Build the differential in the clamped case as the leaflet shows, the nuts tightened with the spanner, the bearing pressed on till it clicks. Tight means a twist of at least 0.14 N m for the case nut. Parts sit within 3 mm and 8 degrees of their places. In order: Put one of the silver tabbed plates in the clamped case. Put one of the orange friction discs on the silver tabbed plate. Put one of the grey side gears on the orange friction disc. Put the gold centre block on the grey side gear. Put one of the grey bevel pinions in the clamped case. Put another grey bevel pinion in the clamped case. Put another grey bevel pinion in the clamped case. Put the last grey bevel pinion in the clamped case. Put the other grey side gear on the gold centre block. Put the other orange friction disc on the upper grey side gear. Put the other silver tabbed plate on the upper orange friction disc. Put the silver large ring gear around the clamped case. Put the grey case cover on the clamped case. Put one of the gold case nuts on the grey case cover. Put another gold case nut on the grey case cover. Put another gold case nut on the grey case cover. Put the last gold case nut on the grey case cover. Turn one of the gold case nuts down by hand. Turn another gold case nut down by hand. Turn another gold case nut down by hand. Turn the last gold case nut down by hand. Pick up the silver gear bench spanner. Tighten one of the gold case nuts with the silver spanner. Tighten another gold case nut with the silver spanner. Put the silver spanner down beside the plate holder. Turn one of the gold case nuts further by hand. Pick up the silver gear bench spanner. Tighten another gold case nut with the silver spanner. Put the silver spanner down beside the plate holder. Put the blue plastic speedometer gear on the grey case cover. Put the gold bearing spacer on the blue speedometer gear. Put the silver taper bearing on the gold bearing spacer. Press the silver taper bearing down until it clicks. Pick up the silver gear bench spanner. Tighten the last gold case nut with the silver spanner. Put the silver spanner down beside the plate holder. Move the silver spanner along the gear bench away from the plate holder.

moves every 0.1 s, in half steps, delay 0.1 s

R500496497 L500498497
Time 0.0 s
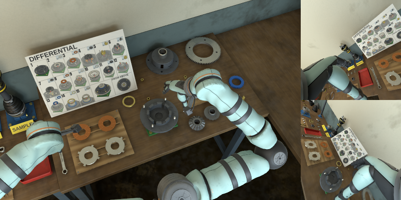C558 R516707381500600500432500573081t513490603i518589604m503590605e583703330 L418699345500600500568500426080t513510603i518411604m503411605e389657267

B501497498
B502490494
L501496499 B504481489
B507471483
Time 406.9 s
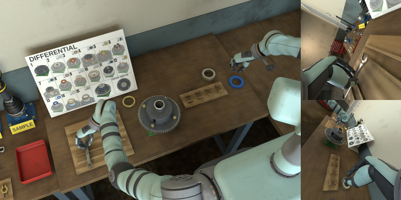C558 R585741437500600500403500525000t512530605i513548606m505537563e671688396 L425782375497594465594514531008t513472604i518451606m503452605e471733326

L492502497500494500500
L496500498500496500500
Lt503492497i499507497
hold
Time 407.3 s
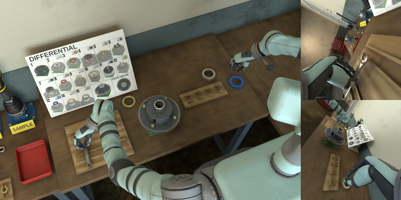C558 R585741437500600500403500525000t512530605i513548606m505537563e671688396 L424783375498594465593514534008t513472604i518450606m503452605e471732328

hold
hold
Lm500500501
hold
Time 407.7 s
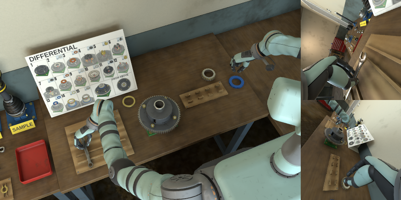C558 R585741437500600500403500525000t512530605i513548606m505537563e671688396 L424783375498594465593514534008t514472604i518450605m503452605e471732328

hold
L500502497497500500500t501493498i500507498m500501499
L500506497494500500500
L501508499494500500500
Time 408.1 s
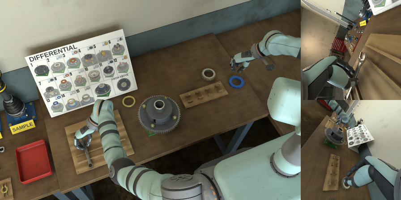C558 R585741437500600500403500525000t512530605i513548606m505537563e671688396 L424784375498593463593515533008t514472604i518450606m503452605e471731329

L503508500494500500500
hold
hold
hold
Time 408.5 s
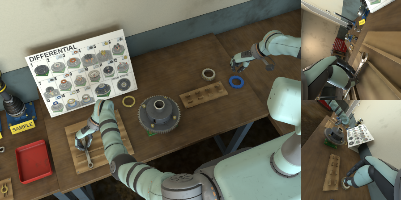C558 R585741437500600500403500525000t512530605i513548606m505537563e671688396 L424786375498592460593516533008t514472604i519450606m503452605e472730331

hold
hold
hold
L502496496
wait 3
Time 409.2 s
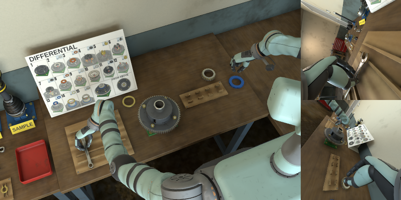C558 R585741437500600500403500525000t512530605i513548606m505537563e671688396 L424786375498592460593516533008t514472604i519450606m503452605e472730331

Lt500496499i499504499
L501498499t499500500i500501500m500500501
Lt500501500i500499500m500499500
Lt500502500i500498500m500498500
Lt501502500i500498500m500497500
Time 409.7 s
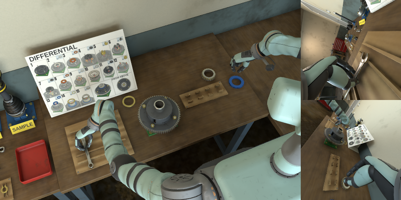C558 R585741437500600500403500525000t512530605i513548606m505537563e671688396 L425786375498592460593516533011t514474604i519449606m503451605e472730331

Lt501503500i500497500m500496500
L500496497t500508500i500491499m500490500
Lt499506500m500491500
Lm500493500
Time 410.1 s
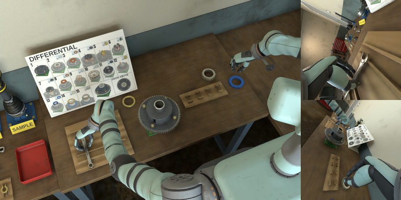C558 R585741437500600500403500525000t512530605i513548606m505537563e671688396 L424786375498592460593516533025t514480604i519441605m503443605e472730331

Lt499502500i499498500
hold
hold
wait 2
L500488497
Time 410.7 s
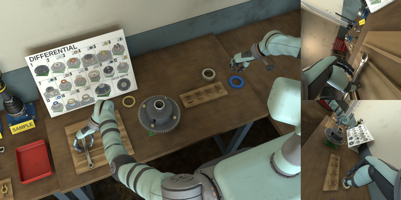C558 R585741437500600500403500525000t512530605i513548606m505537563e671688396 L424786375498592460593516533030t513482604i518439605m503440605e472730331

L500478497
L502480496510502502500e488504478
L502486496518502502500e486512464
L502490493523502501500e489516461
